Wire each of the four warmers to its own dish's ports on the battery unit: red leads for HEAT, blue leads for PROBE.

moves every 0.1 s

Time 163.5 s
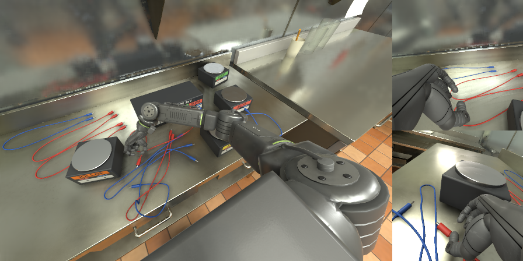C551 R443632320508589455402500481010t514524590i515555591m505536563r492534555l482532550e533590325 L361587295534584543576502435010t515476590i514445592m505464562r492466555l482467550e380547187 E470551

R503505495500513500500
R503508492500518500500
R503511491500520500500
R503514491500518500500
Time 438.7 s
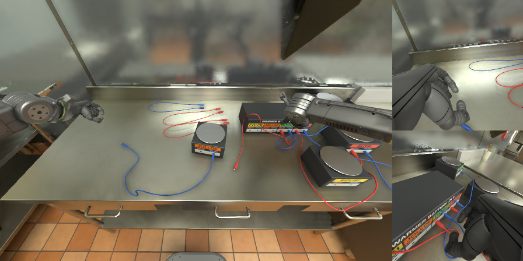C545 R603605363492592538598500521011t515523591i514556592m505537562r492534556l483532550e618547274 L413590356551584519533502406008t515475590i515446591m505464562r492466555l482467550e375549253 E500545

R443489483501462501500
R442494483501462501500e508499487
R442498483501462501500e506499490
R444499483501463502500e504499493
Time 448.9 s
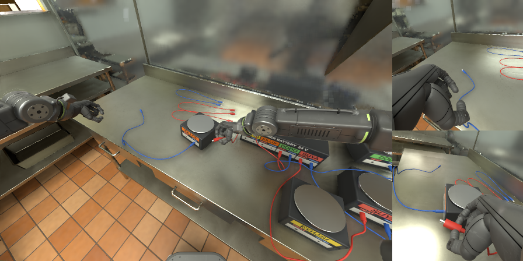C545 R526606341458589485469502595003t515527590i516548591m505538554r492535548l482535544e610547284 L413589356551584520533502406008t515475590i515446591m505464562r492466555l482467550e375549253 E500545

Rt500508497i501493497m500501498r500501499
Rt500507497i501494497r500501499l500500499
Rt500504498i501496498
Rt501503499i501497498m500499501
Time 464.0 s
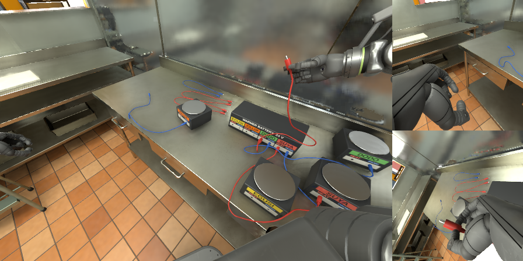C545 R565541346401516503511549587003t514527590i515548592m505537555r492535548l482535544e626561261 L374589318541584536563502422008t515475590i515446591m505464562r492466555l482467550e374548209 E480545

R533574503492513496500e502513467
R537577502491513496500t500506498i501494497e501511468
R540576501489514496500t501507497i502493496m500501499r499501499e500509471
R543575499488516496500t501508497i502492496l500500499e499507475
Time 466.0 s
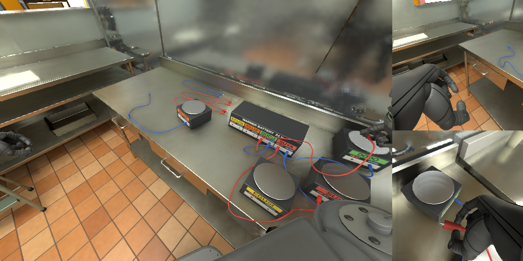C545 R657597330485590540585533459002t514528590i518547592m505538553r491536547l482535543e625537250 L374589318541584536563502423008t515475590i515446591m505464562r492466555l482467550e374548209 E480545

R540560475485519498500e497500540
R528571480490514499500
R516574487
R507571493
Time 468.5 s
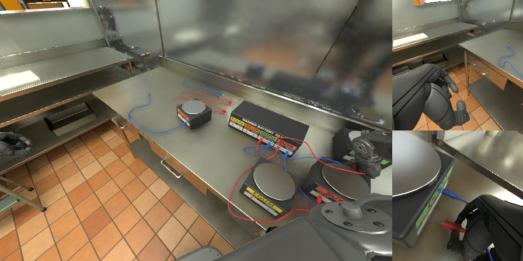C545 R669636323504594533579518441003t514527590i516548592m505538554r491536548l482535544e624545267 L374589318541584536563502422008t515475590i515446591m505464562r492466555l482467550e374548209 E480545

R499500500505500490500
hold
R500500499
hold
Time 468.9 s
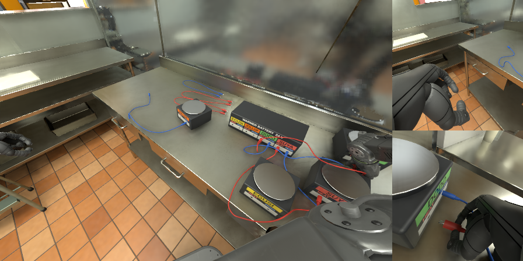C545 R669636323510593536580514441003t514527590i516548592m505538554r491536548l482535544e624544267 L374589318541584536563502422008t515475590i515446591m505464562r492466555l482467550e374548209 E480545

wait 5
R501499498
hold
hold
hold
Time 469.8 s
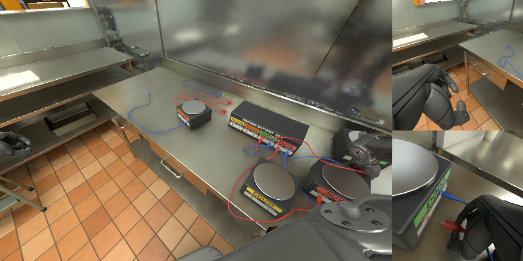C545 R669636323510593536580514441003t514527590i516548592m505538554r491536548l482535544e624544267 L374589318541584536563502422008t515475590i515446591m505464562r492466555l482467550e374548209 E480545

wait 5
R501500502501500499500
R503500505
R504501508502500499500
R504501508
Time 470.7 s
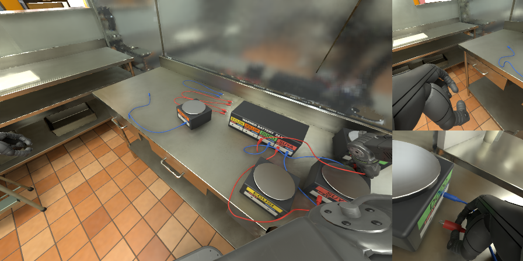C545 R670636324511592537580514441003t514527590i516548592m505538554r491536548l482535544e624545268 L374589318541584536563502422008t515475590i515446591m505464562r492466555l482467550e374548209 E480545

R503501506
hold
R501499501
hold
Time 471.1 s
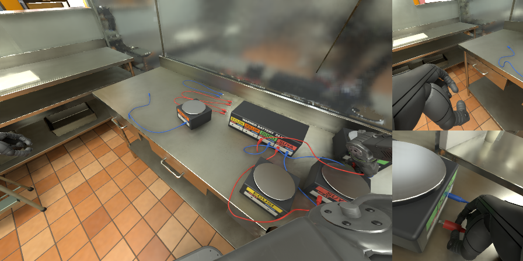C545 R671636326511592538580514441003t514527590i516548592m505538554r491536548l482535544e624546269 L374589318541584536563502422008t515475590i515446591m505464562r492466555l482467550e374548209 E480545

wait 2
R500499500
R501499501499501500500t501506498i501494497
Rt501507498r500500499
R502499502m500500499l500500499
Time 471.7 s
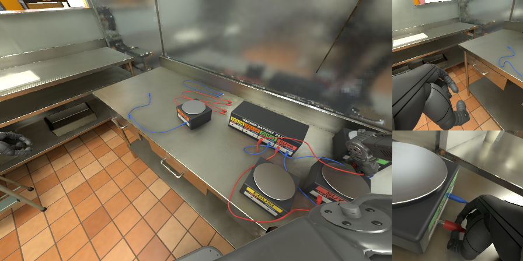C545 R671636327511592537579514441003t514527590i517548592m505538554r491536548l482535544e624547269 L374589318541584536563502422008t515475590i515446591m505464562r492466555l482467550e374548209 E480545

R502500503
R502500503
R502500502
Rt501507497i500493496
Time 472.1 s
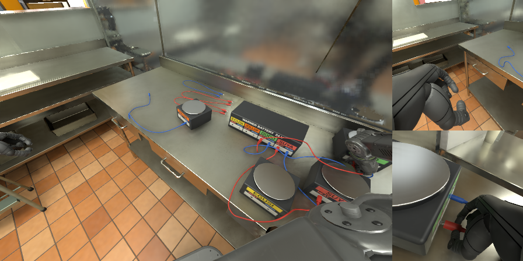C545 R671636328512592537579514441003t514528591i517548592m505538553r491536547l481535543e624548270 L374589318541584536563502422008t515475590i515446591m505464562r492466555l482467550e374548209 E480545

Rt502508496i501492495
Rt502509496i501491495
Rt502511495i501490494
R500499500i501489494
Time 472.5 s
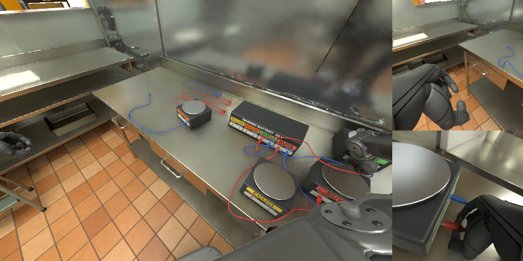C545 R672636328512592537579514441002t513528590i516548592m505538553r491536547l481535543e624548270 L374589318541584536563502422008t515475590i515446591m505464562r492466555l482467550e374548209 E480545

Rt503515493i502486491
R500499501500503501500t504519489i504482487
R500499501500505501500t505522487i505480485
R501499503
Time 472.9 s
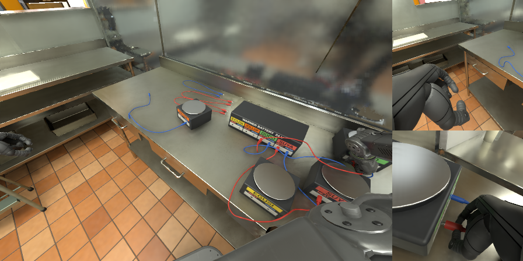C545 R672636328512592536578514440001t513529590i516547592m505538553r491536547l481535543e624548271 L374589318541584536563502422008t515475590i515446591m505464562r492466555l482467550e374548209 E480545

R501500504500503500500
R502500505t505521486i505480485
R502500505
hold
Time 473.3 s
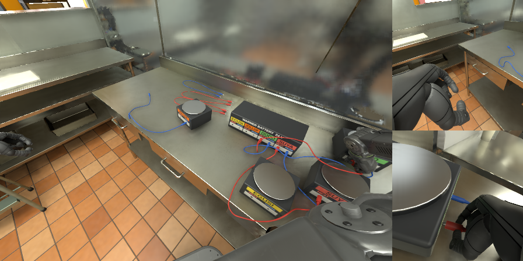C545 R672636329513592536576514437001t512529590i515547592m505538553r491536547l481535543e623549272 L374589318541584536563502422008t515475590i515446591m505464562r492466555l482467550e374548209 E480545

hold
R501500503
hold
hold
R501500501t506519488i504481486
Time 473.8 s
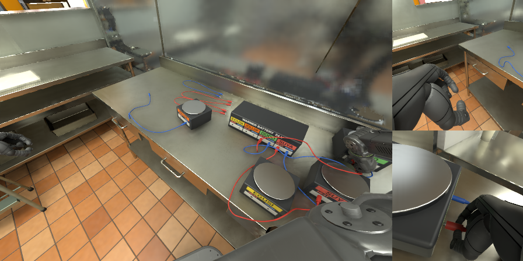C545 R672636330513592536576514437000t511530590i515548592m505538553r491536547l481535543e623550272 L374589318541584536563502422008t515475590i515446591m505464562r492466555l482467550e374549210 E480545

R500499499t505511494i503489493m500499504r500499503l501499502
Rt503501500i500500499m500501506l501499504
R500499499t503497501i500504500m500499508r500498506l501498506
R498500495i500504500m500500506r500499505l500499505
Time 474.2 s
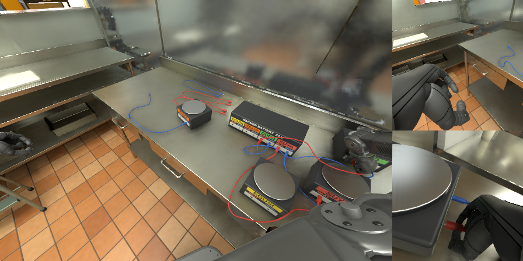C545 R672636329513592536576514437003t513528590i515550592m506537559r492534551l482533546e623549271 L374589318541584536563502422008t515475590i515446591m505464562r492466555l482467550e374548209 E480545

R496500491500499500500t503498501i500503500m500499503
R495500490501496499500m500500502
R495499491503491498500t500500499i499500500r500500501
R496498493504488498500i500499500r500500501
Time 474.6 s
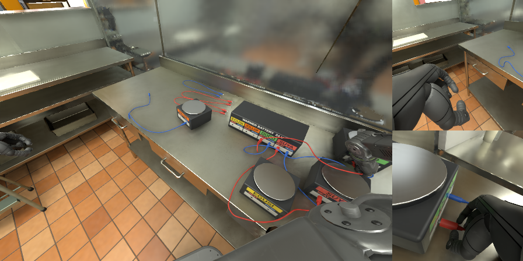C545 R671636327512592537579514440006t515526591i515553592m506537562r492534554l482533550e624547269 L374589318541584536563502422008t515475590i515446591m505464562r492466555l482467550e374548209 E480545

R496499494504487498500
R497499496504490498500
hold
Rt500500501
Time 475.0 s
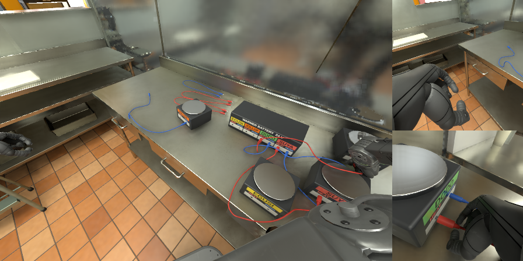C545 R670636326510590543586514450005t515527590i515552592m506537563r492534555l482533550e624543267 L374589318541584536563502422008t515475590i515446591m505464562r492466555l482467550e374548209 E480545

Rl501500501
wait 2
R501500498t500505500i501495500
hold
R501501498i500495500
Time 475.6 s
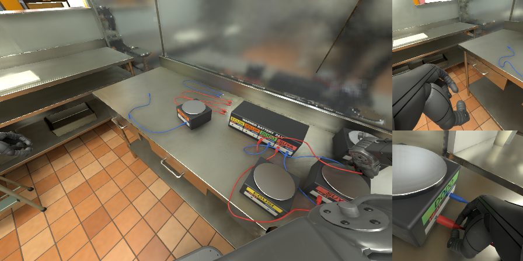C545 R670636326510590543586514451000t515530591i516549592m506537563r492534555l483533550e624543266 L374589318541584536563502422008t515475590i515446591m505464562r492466555l482467550e374548209 E480545

Rt500503500i500495500
Rt500499499i500499499
Rt500504497i501495497m500500499r500500499l500500499
Rt501508495i502491494m500500497r500500497l500500498
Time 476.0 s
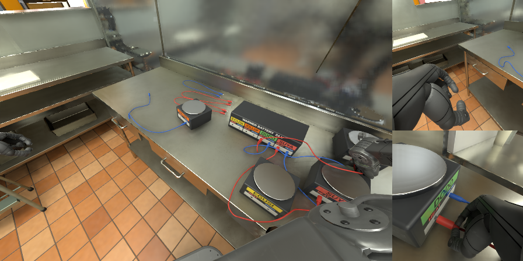C545 R670636326510590543586514451000t515530591i516547592m506537563r492534555l483533550e624543267 L374589318541584536563502422008t515475590i515446591m505464562r492466555l482467550e374548209 E480545

R500499499t501511494i502489494
R501499502t501510495m500500497l501500498
R502498505m500500497r500500498l501500498
R503499508r500500498
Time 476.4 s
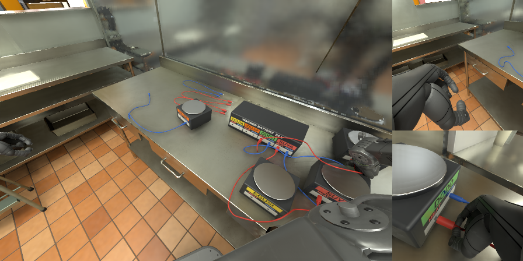C545 R670636326510590543586514450000t514532590i516545591m506537559r492534553l483533548e624544267 L374589318541584536563502422008t515475590i515446591m505464562r492466555l482467550e374548209 E480545

R504499510m500500497r500500498l500500498
R504500510r500500498l500500498
R503500508
R500501502m500500498r500500498l500500498
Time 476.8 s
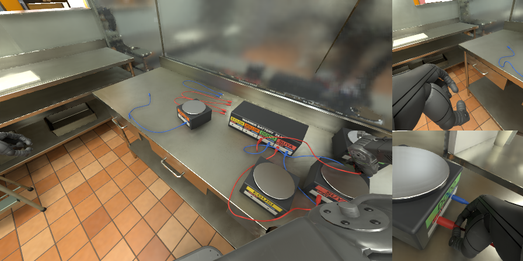C545 R671636328510590543586514450000t514532590i516545591m506537556r492534550l483533545e624545269 L374589318541584536563502422008t515475590i515446591m505464562r492466555l482467550e374549210 E480545

R498500497
R497499496
Rm500501498r500501499l500501499
hold
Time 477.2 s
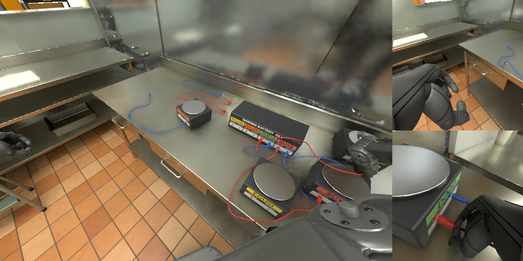C545 R670636327510590543586514450000t515532590i516545591m506537554r492534549l482533544e624544267 L374589318541584535563502422008t515475590i515446591m505464562r492466555l482467550e374548209 E480545

hold
hold
R499499498t501508496i501492495m500500501r500501500
R500499498t500502498i500499498m500499504r500500503l500500501
Rt499494501i499507500m500499507r499501504l500500503
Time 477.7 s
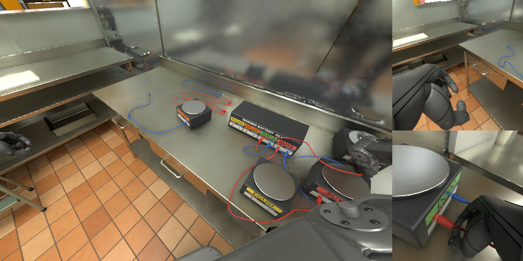C545 R670636327510590543586514451000t515531590i516546591m506537555r492535549l482534544e624544267 L374589318541584535563502422008t515475590i515446591m505464562r492466555l482467550e374548209 E480545

Rt499492502i499510500m500499505r500499506l500499504
Rt499491501i499510500l501498504
R500499499t500495500i499505500m500500504
Rt500499499i500501500r500500502l500500501
